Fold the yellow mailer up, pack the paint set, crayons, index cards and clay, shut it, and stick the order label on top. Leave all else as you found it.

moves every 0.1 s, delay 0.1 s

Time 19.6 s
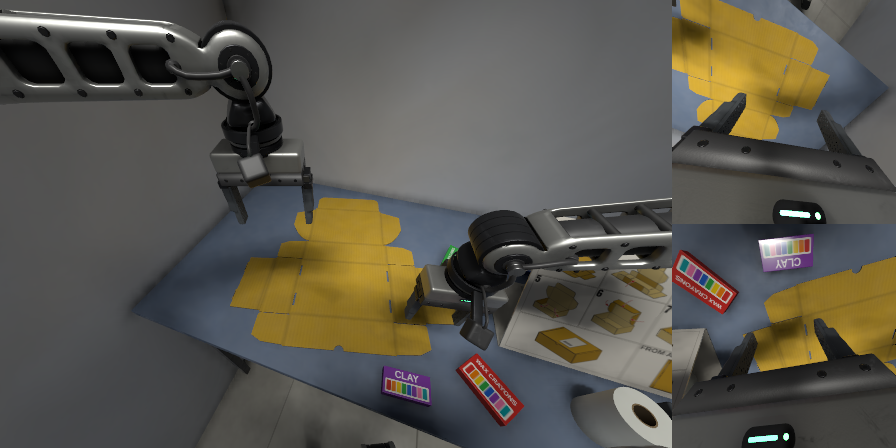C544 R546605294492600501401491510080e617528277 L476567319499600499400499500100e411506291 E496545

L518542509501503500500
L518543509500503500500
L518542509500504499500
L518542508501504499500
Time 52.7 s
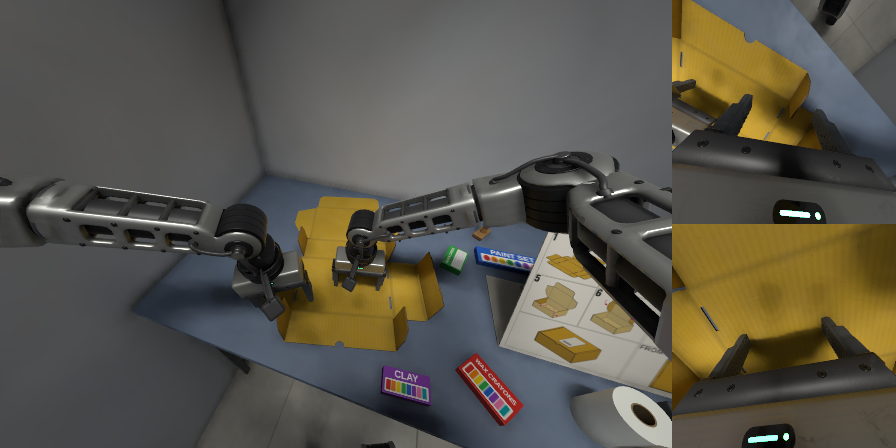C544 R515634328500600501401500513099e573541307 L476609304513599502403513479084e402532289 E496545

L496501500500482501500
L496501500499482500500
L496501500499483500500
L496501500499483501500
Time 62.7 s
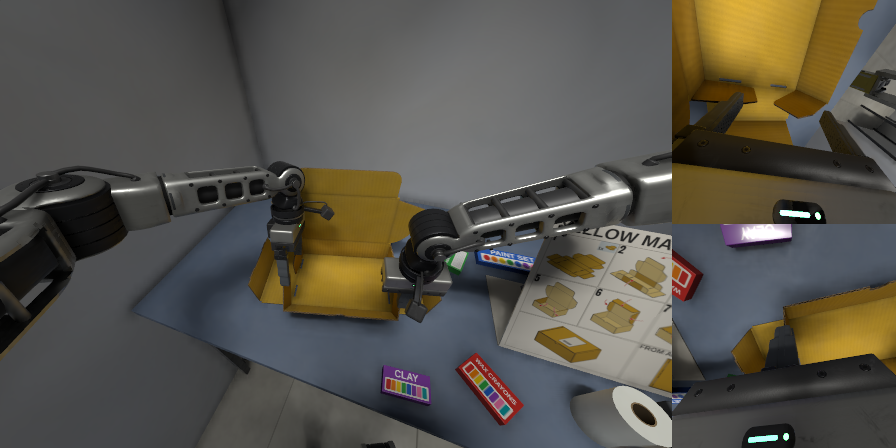C544 R536614307500600501400499509000e600527296 L474613328497595470491470405107e423543299 E496545

R502515520 L500509502500500500500
R502516513 L500512506503500499486
R501514505 L500514509506500499500
L499515507507499499474
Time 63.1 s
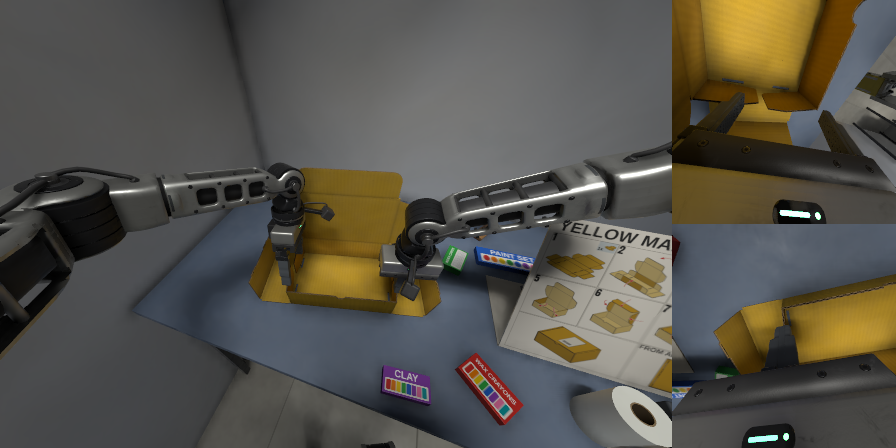C544 R537617316499600502400499509000e598528297 L474614330498597475491475404093e423543299 E496545

L500514506509499499500
R501507497 L500514505510500499490
R501495497 L499515505511500499500e491499497
R503481499499500500540 L499514501511500499500e491499497
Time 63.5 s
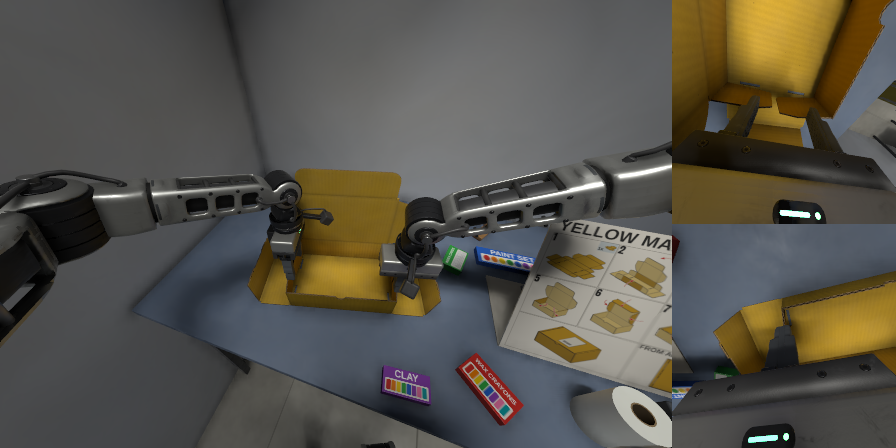C544 R537616316500600501400499509000e598528297 L475617332499600492491492401066e419543297 E496545

R514479511500500505540 L499514499506500499500
R527488519500500511540
R534494524501500514540
R532495523501500513540
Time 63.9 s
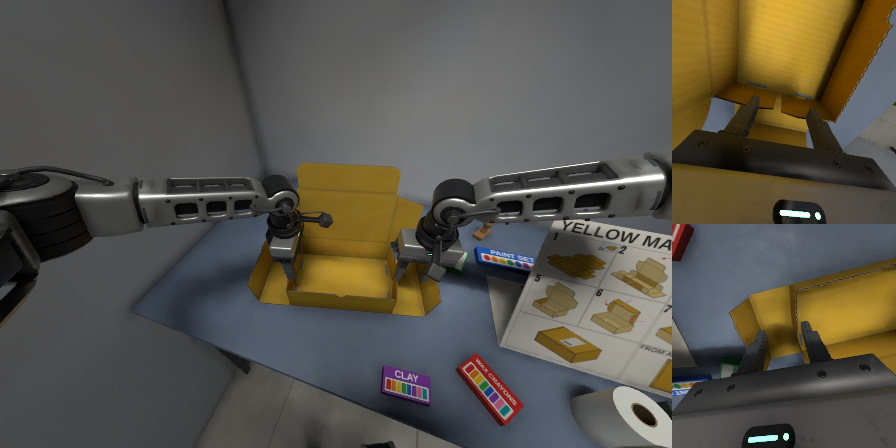C544 R543610319492600501401492509047e607525290 L475617333501600501491501400066e416541297 E496545

R520497515501500508532 L499515496499500500500
hold
hold
hold
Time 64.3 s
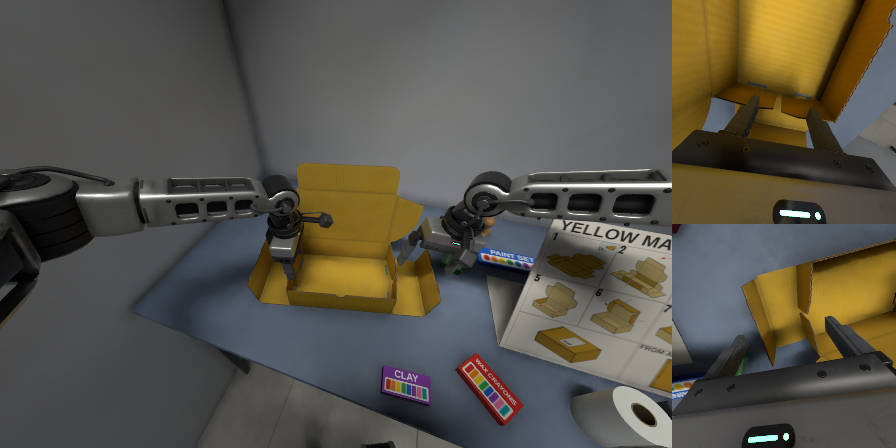C544 R552608325479598502403479509108e615527281 L475617333500600501491501400066e416541297 E496545

hold
hold
hold
R499501501
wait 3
R495521507499501500500
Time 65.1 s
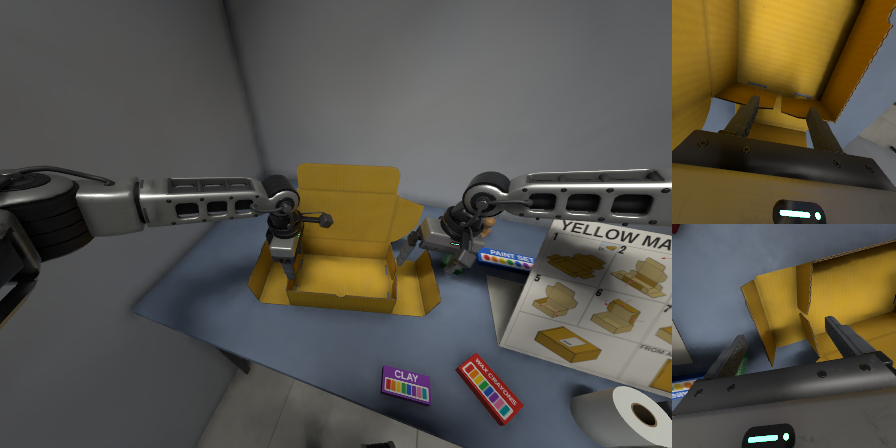C544 R552608325479598502403479509108e614527282 L475617333500600501491501400066e416541297 E496545

R490541513e482513521
R489547510e480518521
R491542505e484518515
R494532502e488514510
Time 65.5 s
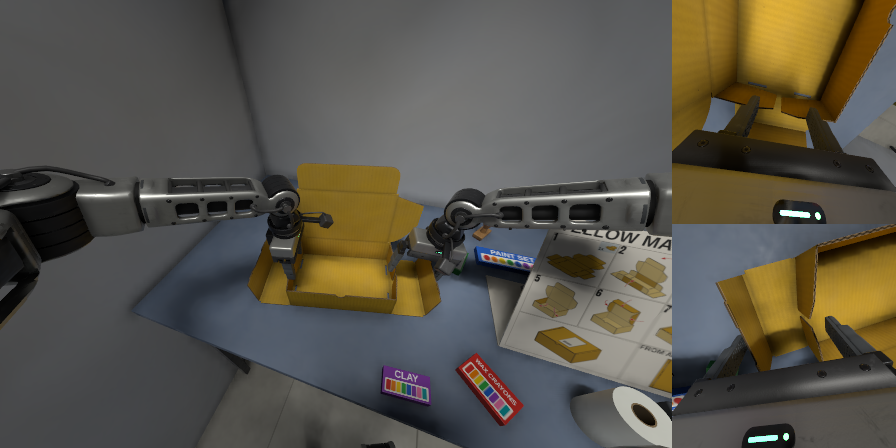C544 R548622328480598501403480510108e609532288 L475617333500600501491501400066e416541296 E496545

R495521502
R494510501
R492504501
R491501501
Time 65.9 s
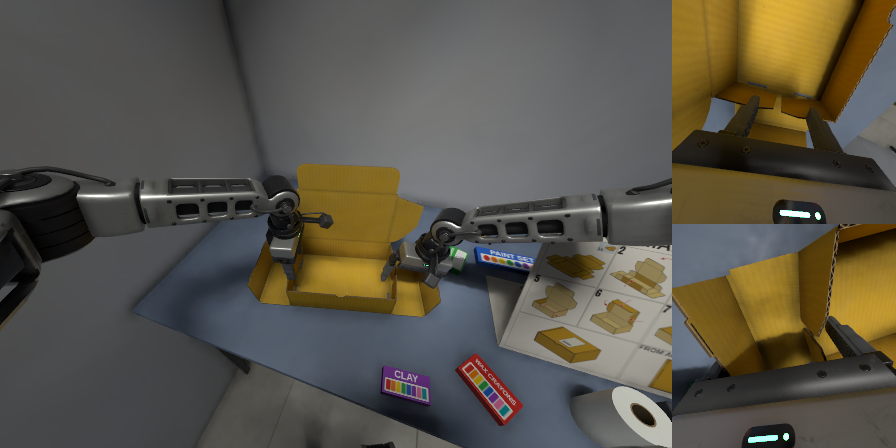C544 R546631329480598502403479510108e604537292 L475617333500600501491501400066e416541297 E496545

R492501501
R495498501
R496495501
R495491501
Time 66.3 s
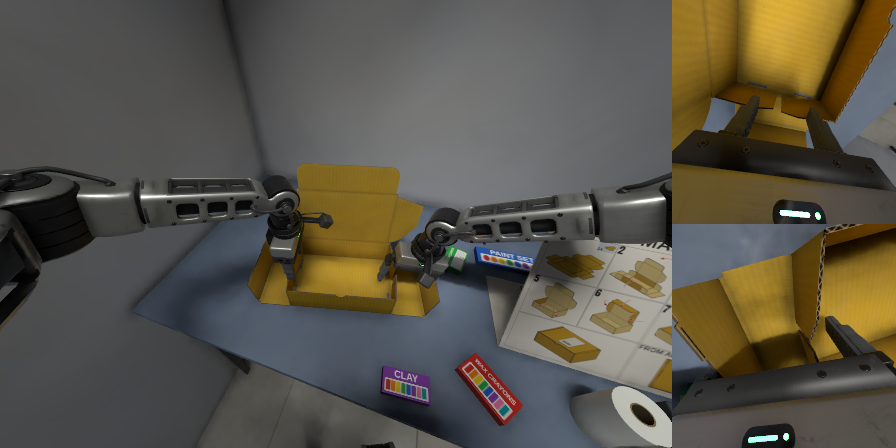C544 R544631329481598502402481510109e603537293 L474617333500600501491501400066e416541297 E496545

R494487501500500502500
R492482501500500504500
R489478502501500506500
R487476502501500510500
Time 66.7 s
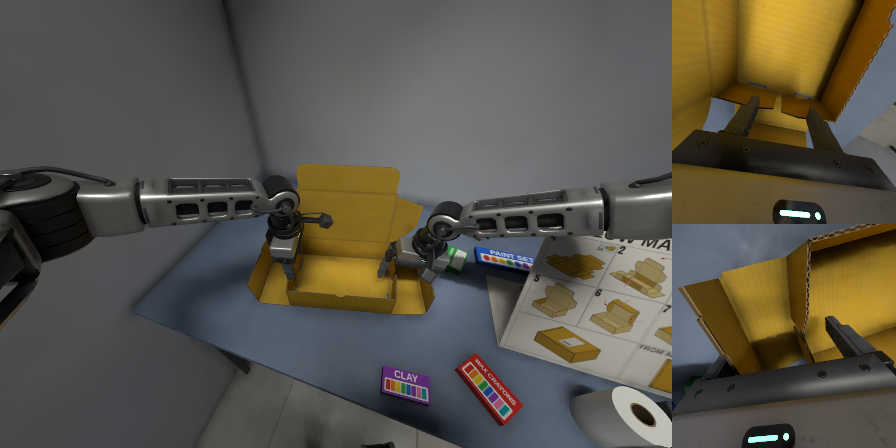C544 R543626329479598502403479510109e604535292 L474617333500600501491501400066e416541297 E496545

R485475502501500514500
R484477502501500518500
R483479502502500520500
R483482502502500521500
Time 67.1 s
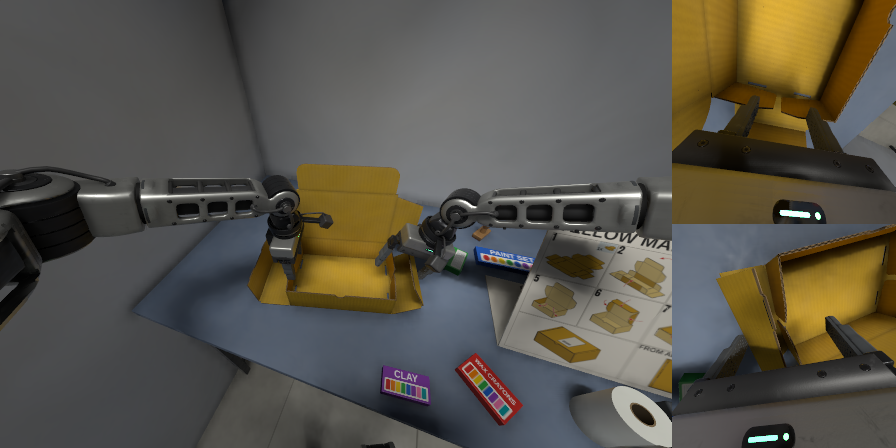C544 R539616329464593503407464510109e610533287 L474617333500600501491501400066e416541297 E496545

R485485502502500521500
R486488502502500521500
R487491501502500521492
R490499501502500519500
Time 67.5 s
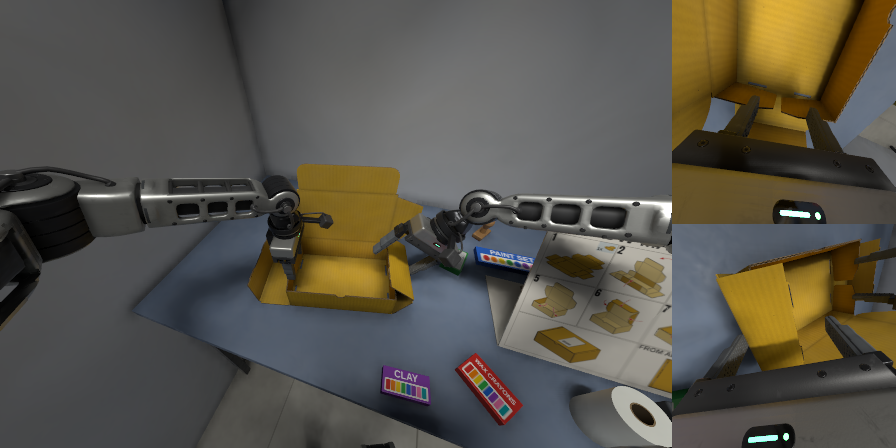C544 R534608330440580506421440508108e615537281 L475617334500600501491501400066e416541297 E496545

R493507501502500516500 L499514496
R494513502501500508500 L499511496
R494520502500500501464 L499509496
R498517500500500497500 L499508496
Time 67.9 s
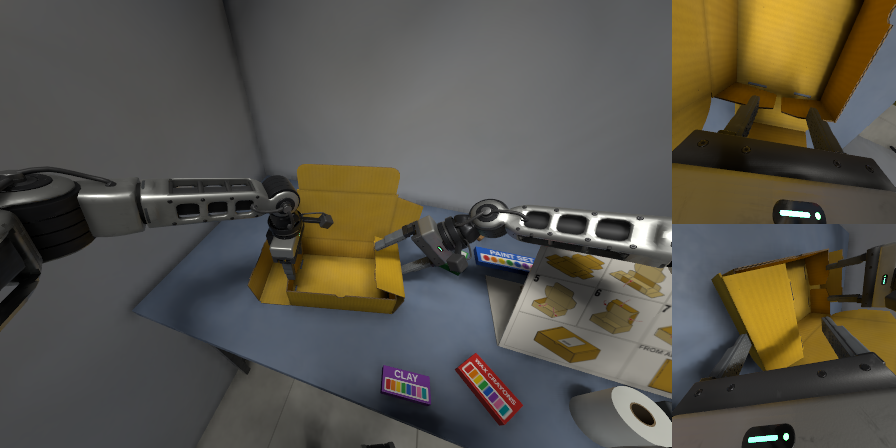C544 R532608330426567508434426507100e616542277 L475617333500600501491501400067e416541297 E496545

R505515499500500494491e497495506 L499508497
R503512499499500489500e494490511
R500507501499500485494e490486516
R498505501499500485500e488483518
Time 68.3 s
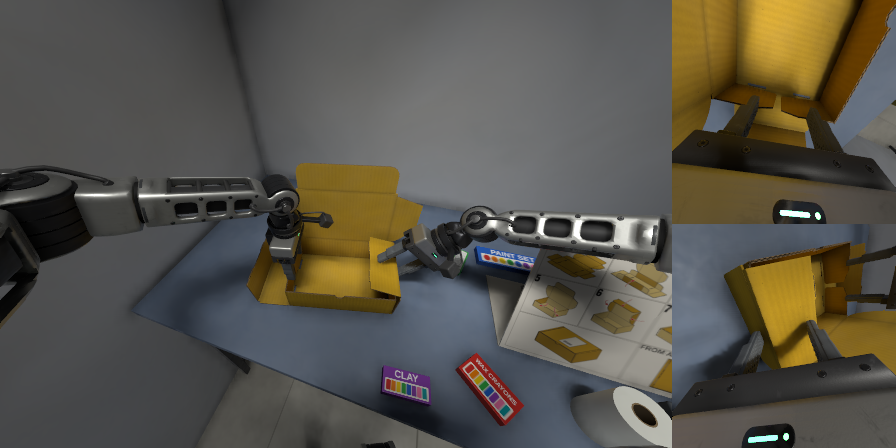C544 R533615330433574507427433508061e614541280 L475617333500600500491500400067e416541296 E496545

R499504501499500487500e488487516
R499504501498500488500e489488514
R500505501498500487493e486491515
R500506500499500486500e484490516
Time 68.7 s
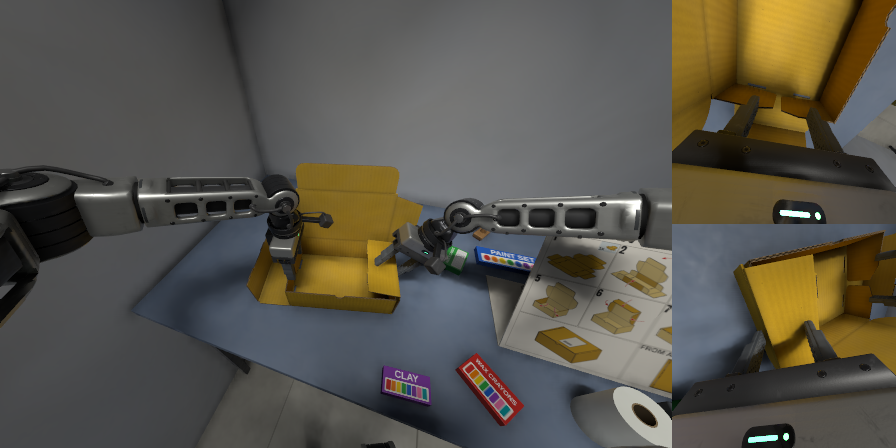C544 R532616330449586505414449509055e609535287 L475616333500600500491500400067e416541296 E496545

R500506500499500486500
R500506500499500486500
R501507501499500486491
R502509501498500485500
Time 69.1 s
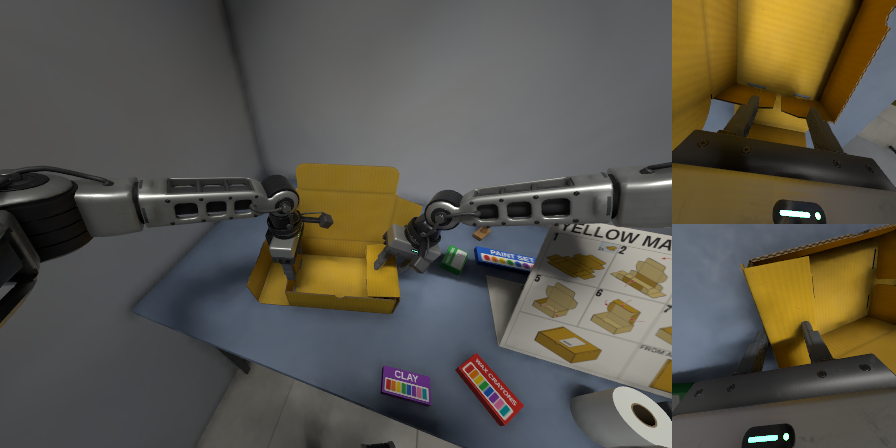C544 R533619330468595503406468509048e602531294 L475617333500600500491500400067e416541296 E496545

R503511501498500484490
R505512500499500485489
R505512500500500487494
R505509500503500491500
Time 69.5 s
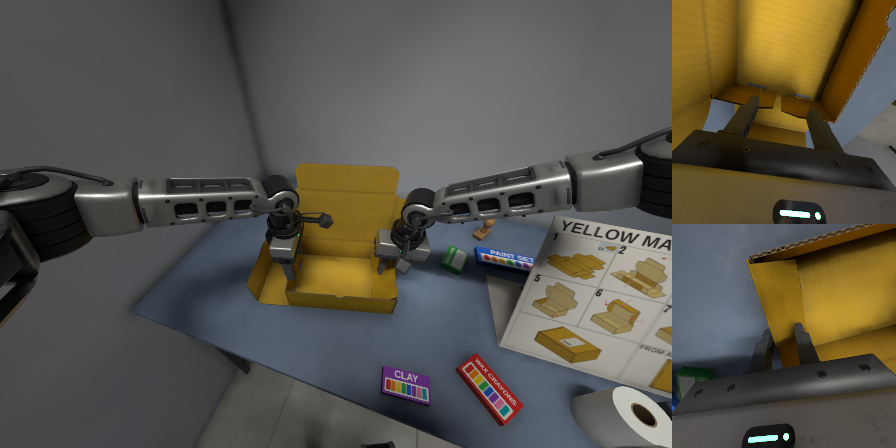C544 R534622330490600501401490510029e593529300 L475617333500600500491500400067e416541296 E496545

R505507500506501494500
R506507501508501495500e502506499 Le499504499
R507508502509500495494e503510498
R508510503512500495500e505513497
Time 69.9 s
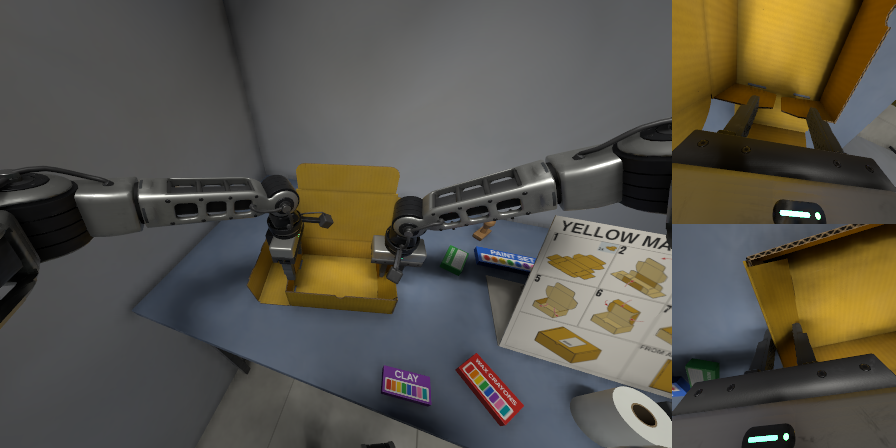C544 R535624330500600510401499510025e590529302 L475617333501600500491500400067e416541297 E496545

R508512504516501496495e506516496
R507513503518501497497e505518496
R506514503518500497497e501517498
R505513502516500498500
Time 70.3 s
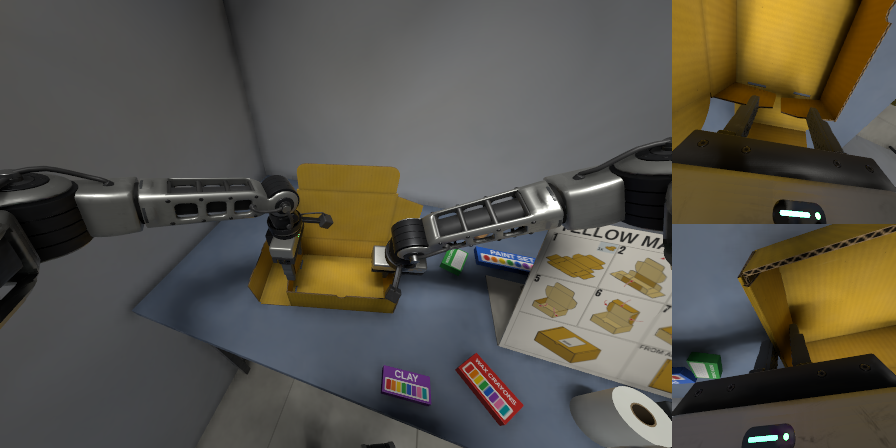C544 R536626332504595532401501511018e592535301 L475617333500600500491500400067e416541297 E496545

R504512502514500499493
R504510501508500499500
R502509501502500499496
hold
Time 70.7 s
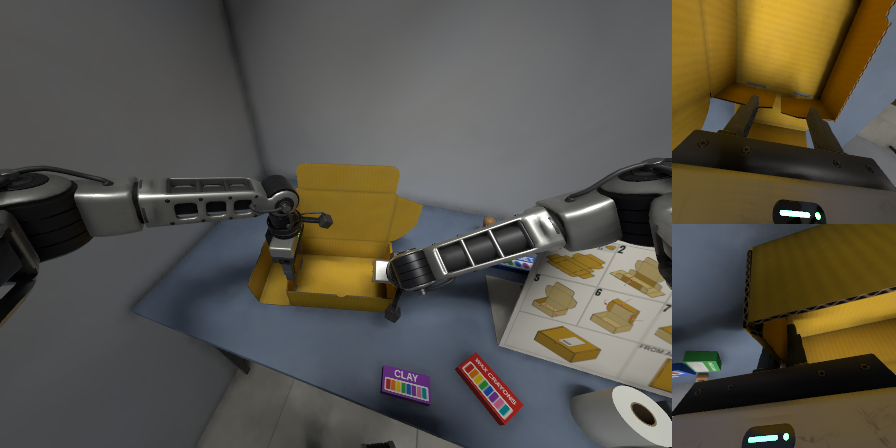C544 R537628332504586550400499510011e593539300 L475617333500600500491500400067e416541297 E496545

hold
R502510501
R501512501
R501516500
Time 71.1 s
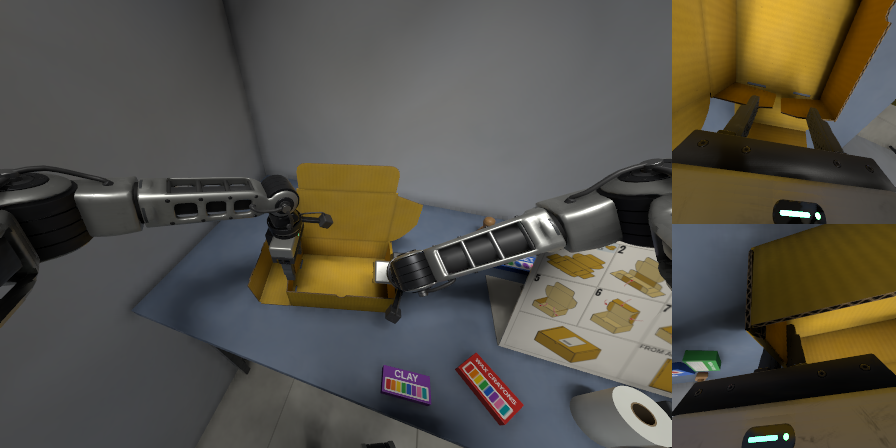C544 R537628332504586551400500509009e593539300 L475617333500600500491500400067e416541297 E496545

R501520500
R501523500
R501523499
R501523499
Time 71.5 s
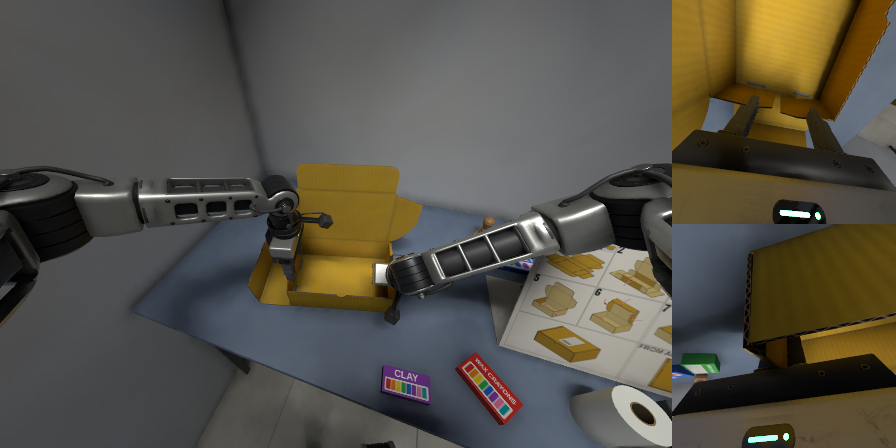C544 R537630333505586551400500509009e592541300 L475617333500600500491500400067e416541297 E496545

hold
hold
R502519500500501500520 L499495507500501500500
R502518500500501499500 L498482514500502500540
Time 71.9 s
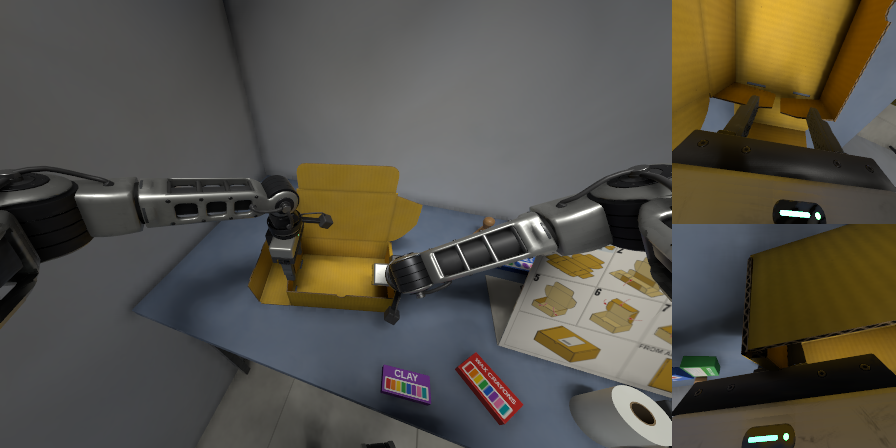C544 R537631333505587550400500509009e592541301 L475617333500600500491500400067e416541297 E496545

R505516500500501494500 L498478514501507499540
R507515501501501489500 L497485506501512498500
R507515501502501490500 L495494502501515498500
R504514502503501496500 L495498503501517498500
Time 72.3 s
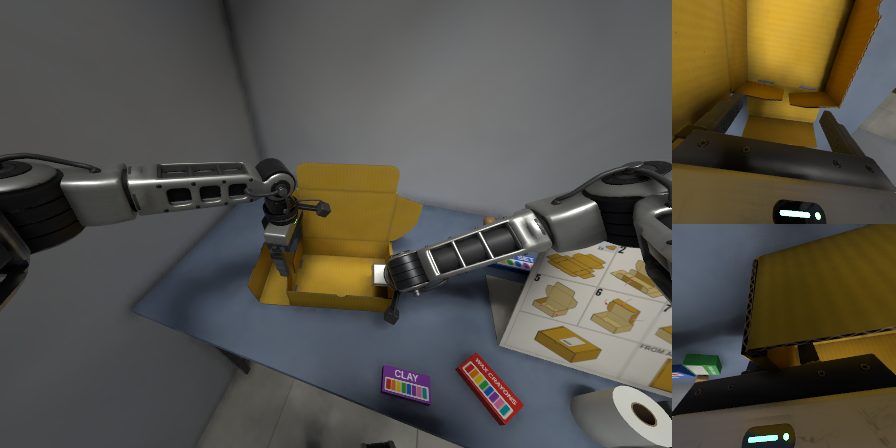C544 R538632332510588547401506509029e590541302 L473609336501600501481501402107e415538297 E496545

R499511502504501504500 L495500503501517498500
R497507502504501508477 L495501502502517498500
R498507502504501506500 L495501502502518498500
L494501501502518498500
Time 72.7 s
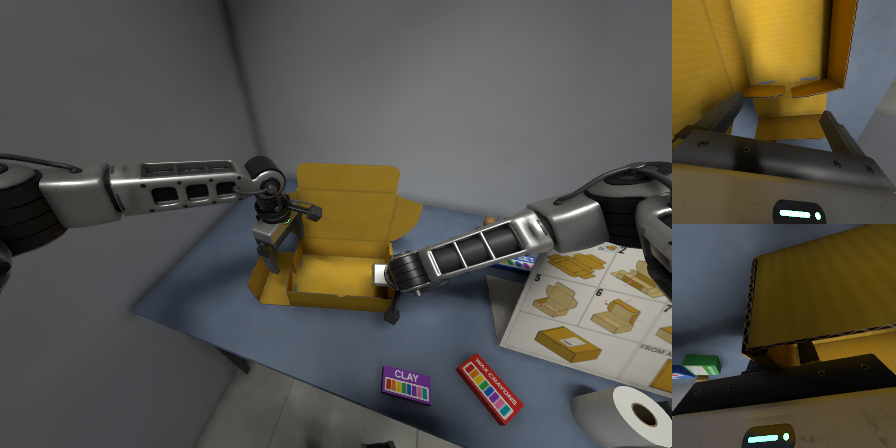C544 R537632332507588547400503509029e592541300 L472609336505600502460504408107e411537295 E496545

L495501501501517498500
L494501502501517499500
R501508502503501499497 L494501502502517498500
R501508502503501500497 L495501501502517498500
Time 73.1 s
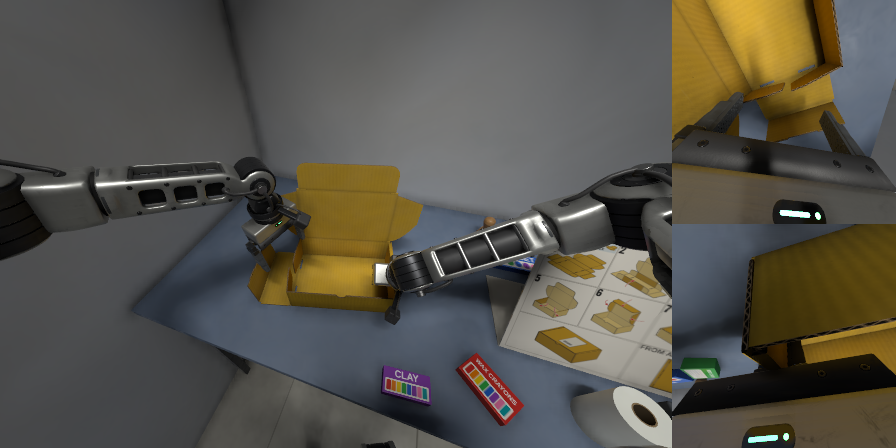C544 R537632332504588548400500509009e593541300 L469609337508600503435508424107e408537293 E496545

R501508502503501500497 L495501501501518498500
R501508502503501500497 L495500501501518498500
R501508502503501500497 L494501502502517498500
R501508502503501500497 L494501501502517498500
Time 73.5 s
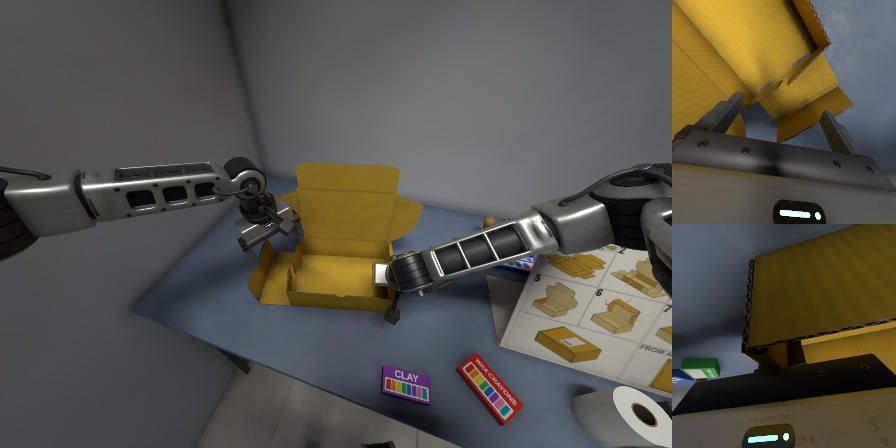C544 R537632332504588548400500509009e592541300 L466608337513599503418512445107e405538291 E496545

R501508502503501500497 L495501501501518498500
R501508502503501500497 L495501502501518498500
R501508502503501500497 L495501502502517498500
R501508502503501500497 L494500502502517498500
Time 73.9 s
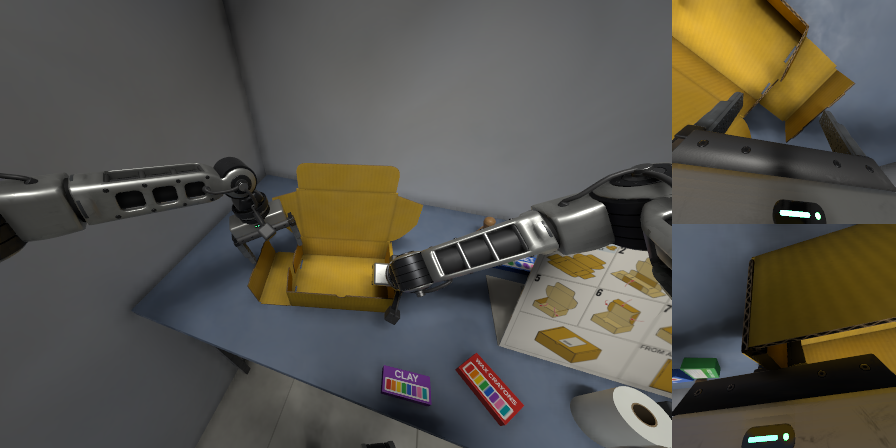C544 R537632332504588548400500509009e592541300 L464609337516599502406516468107e403538290 E496545

R501508502503501500497 L494500501501517498500
R501508502503501500497 L494501501501517498500
R501508502503501500497 L495501501502518499500
L495501501502517499500
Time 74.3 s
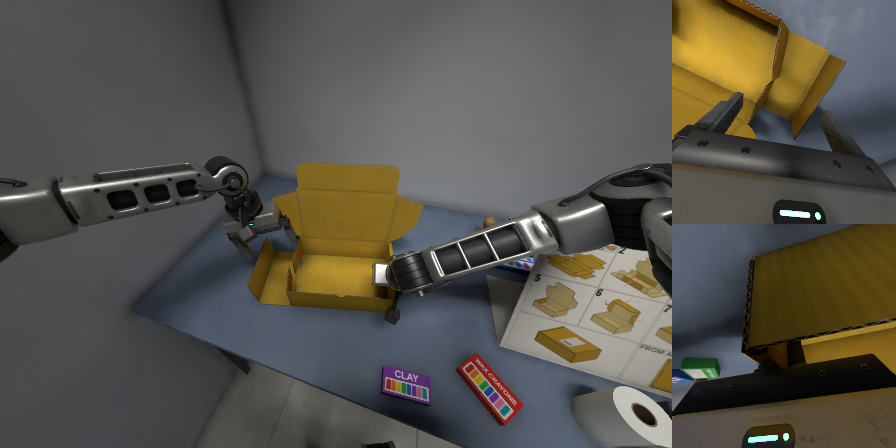C544 R537632332504588548400500509009e592541300 L462608337520598500402520494107e401539288 E496545

L497501501501510499500
R501508502503501500497
hold
hold
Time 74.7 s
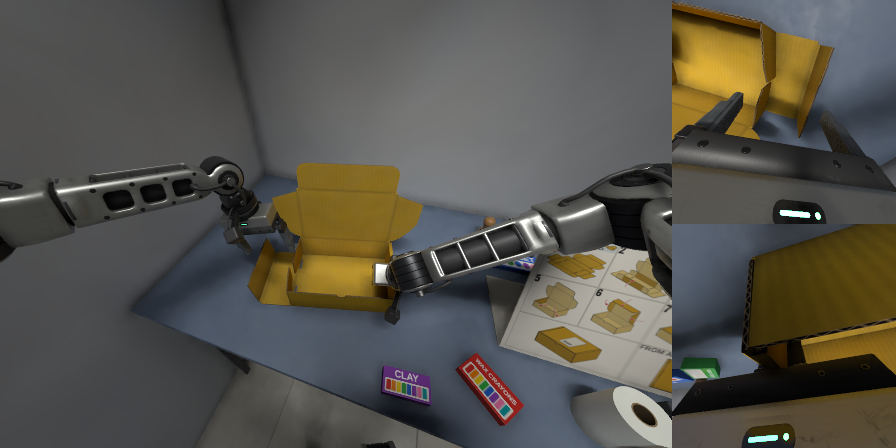C544 R537632332504588548400500509009e592541300 L460608337521598498403521510107e400539288 E496545

R501508502503501500497 L504521500
L508541499500499500500
R501508502503501500497 L510547498e513519505
L509542500
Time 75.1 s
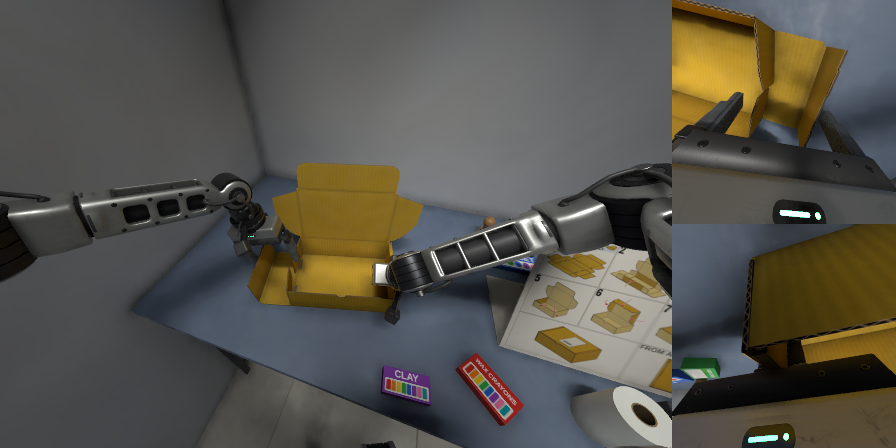C544 R537632332504588548400500509009e592541300 L462619337521598498403521509107e402544288 E496545

L507531500
R501508502503501500497 L505521500
L506510501
L508504500
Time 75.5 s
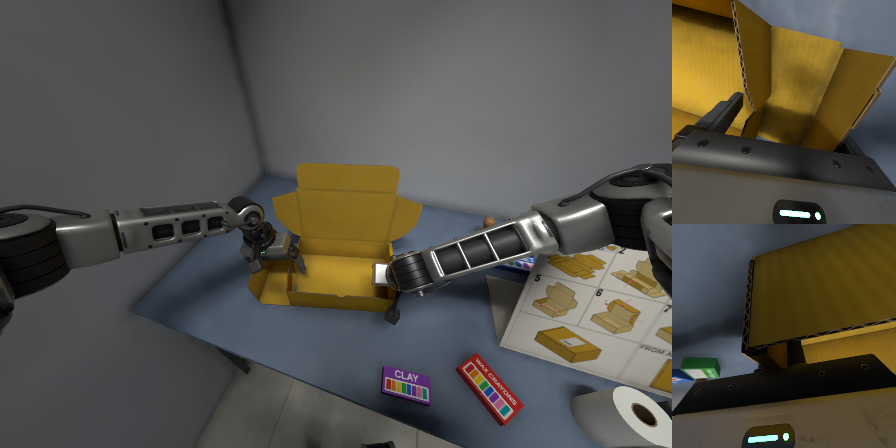C544 R537632332504588548400500509009e592541300 L465631337521598498403521509107e407550290 E496545

L509502500
L508501500
L507499500
L507495499
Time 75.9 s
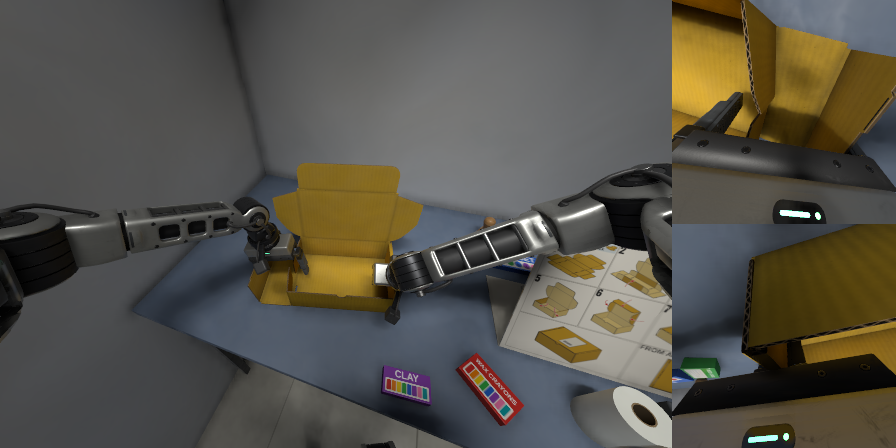C544 R537632332505588548400500509009e593541300 L467631337519598499402519509108e409550291 E496545

L508490499
L509486499499500497500
L511482499499500496500
L513479498499500494500
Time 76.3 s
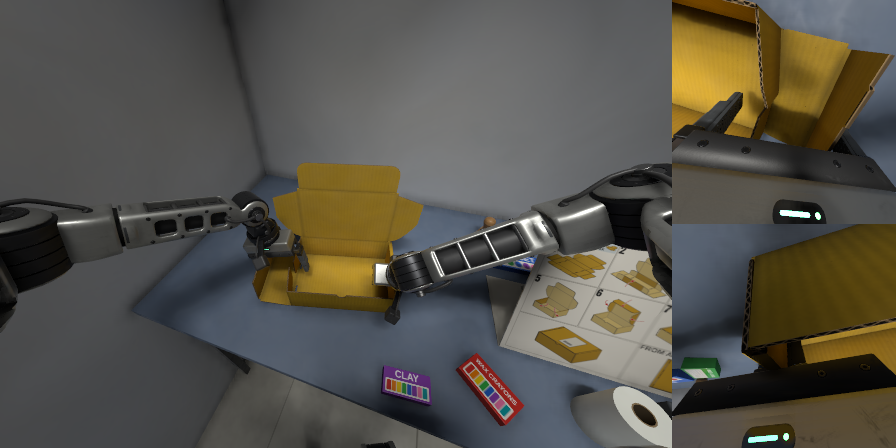C544 R537632332505588548400500510009e593541300 L467627337520598499402520508109e408548291 E496545

L515477498499500489500
L517476498498501485500
L518478497498501482500
L518480498498501480500
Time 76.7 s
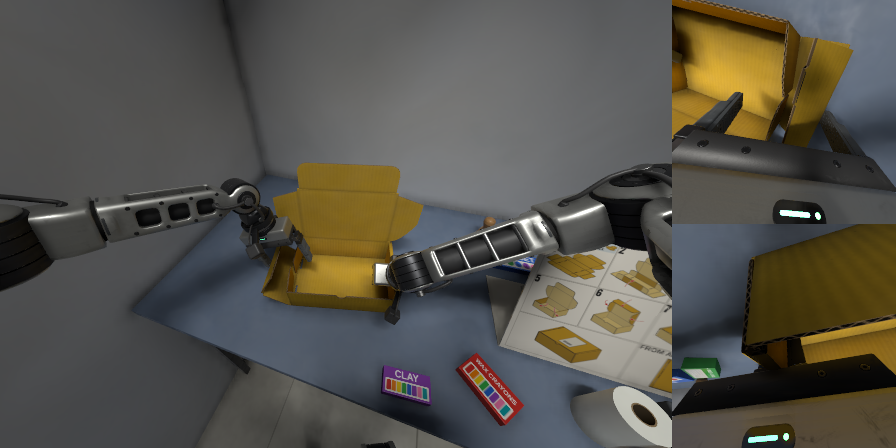C544 R537632332505588548400500510009e593541300 L471617337533594498406533508108e405546289 E496545

L517483498497500478500
L516486498497500478500
L514489498498500479500
L513493498498500479492
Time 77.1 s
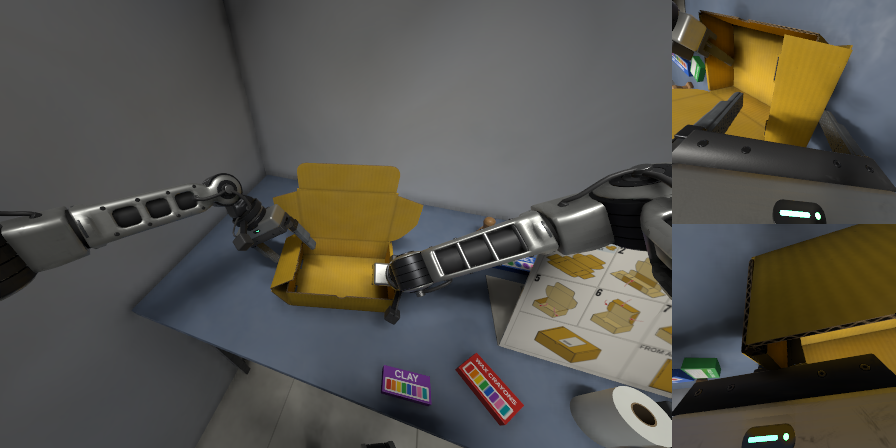C544 R537632332505588548400500510009e593541300 L476608336557582495419558507107e400549285 E496545

L510500498498500480500
L507507499498500484500
L506514499
L507518499499500499463
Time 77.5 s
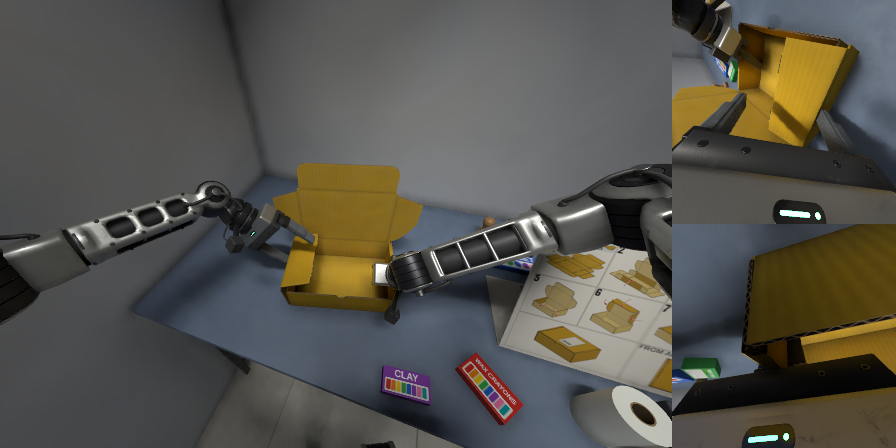C544 R537632332504588548400500510009e592541300 L479607336574566494434575506098e398555281 E496545

L501516501500500503500
L498514500500501505491
L500513499501501510500
R500508502503500500497 L502508500501500515494e505485511
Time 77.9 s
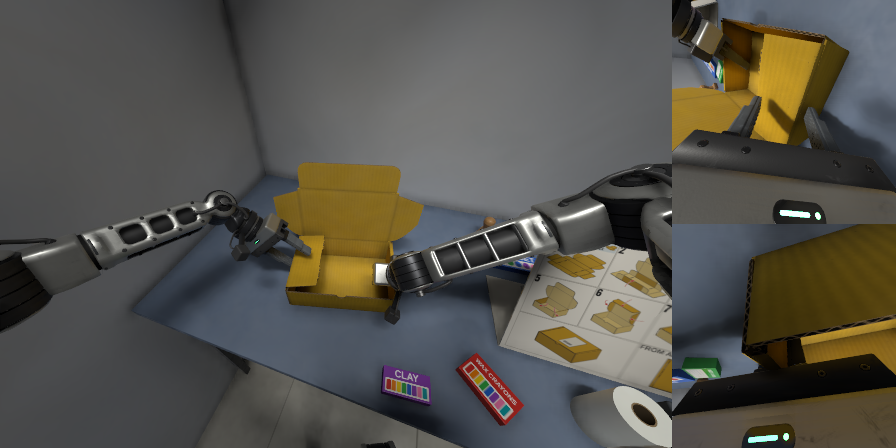C544 R537632332505588548400500510009e593541300 L479614335569572494429570506061e400557282 E496545

R501508502503500500497 L501504501501500515500e506482513
L502504501501500513500
R501508502503500500497 L501504501501500512500
R501508502503500500497 L501504501501500512493
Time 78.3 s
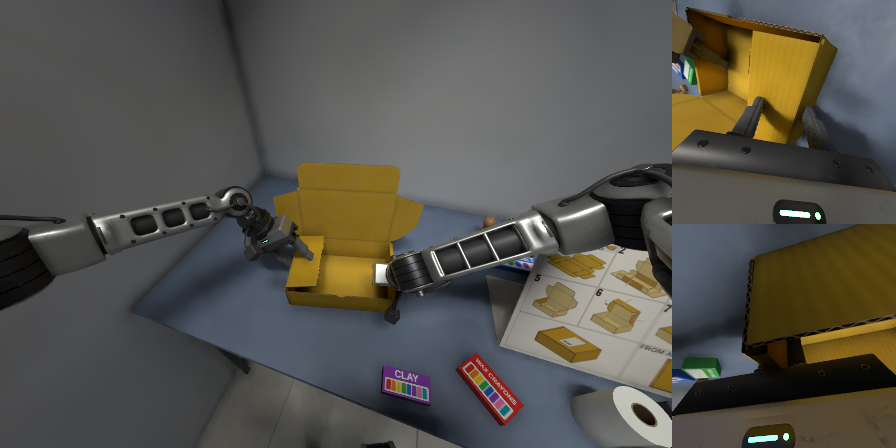C544 R537632332505588548400500510009e593541300 L479616335553585495415553507055e403551286 E496545

R501508502503500500497 L500506501501500513500
L501506501501500514500
R500508502503500500497 L501506501501500514500
R500508502503500500497 L500507501501500514492
